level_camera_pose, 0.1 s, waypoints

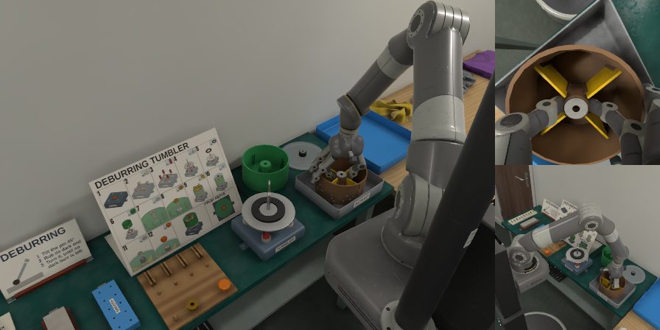R 319 939 1078, 0 100 -1, -100 0 1, 32, tips 0 -31 175, 30 99 174, 0 24 177, -30 98 175. Base. Camera 1812, 0 64 77, 100 1 0
R580735519500600499400500501032t500500500i500500500m500500500r500500500 B500500500

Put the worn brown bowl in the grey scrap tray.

R580736519500600500400500501018t500525490i500496502m500463482r500497501 B501500500
